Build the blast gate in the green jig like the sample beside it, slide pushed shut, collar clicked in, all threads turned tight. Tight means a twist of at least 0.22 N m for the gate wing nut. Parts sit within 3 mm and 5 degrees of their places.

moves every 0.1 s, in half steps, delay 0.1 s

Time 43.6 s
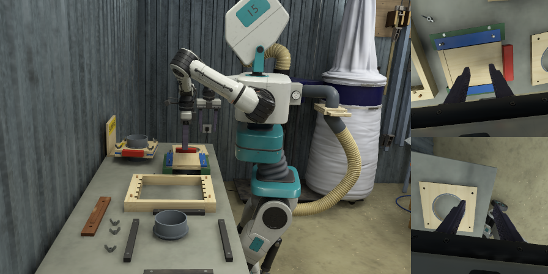C516 R505632733500600501599500511064e569559770 L481626647500600501493499600044e482524576

R483560454 L498482374
R484556456500496500500e445500497 L497482375e532484382
R486546465498496501500 L497482375
R491532476 L500482375
R495516488 L500482375e553530370
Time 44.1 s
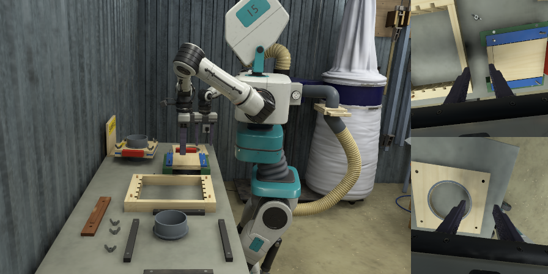C516 R501646723501600500599499514064e557558769 L480622617500600501493499600044e489521549

L498482374e559560365
R500500500 L497482372e571574373
L498482374e582584387
L498482374
L497482372
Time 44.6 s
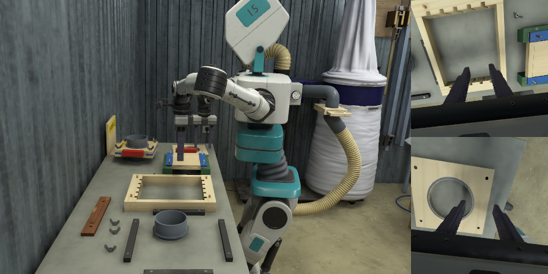C516 R501648721500600500599500514064e555558769 L480617583500600502493498600044e508537513

L497482372
L498482374496500498500
L498482379
L497486390
L498504423
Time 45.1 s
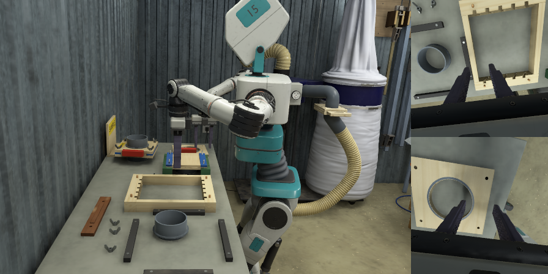C516 R501648721500600499599500514064e555558769 L479612550500600501493499600044e532559498

L499520459
L499516483
L500506494
hold
hold
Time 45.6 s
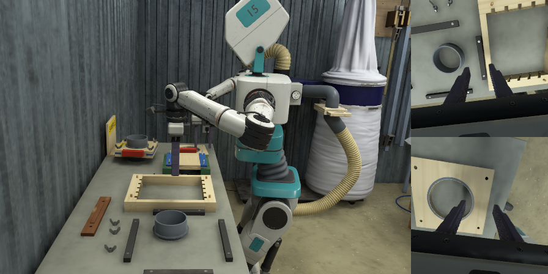C516 R501648721500600500599500514064e555558769 L479614539500600500493500600044e538565497

R500510500
R500520500
R500522500
R500518500
R500510500
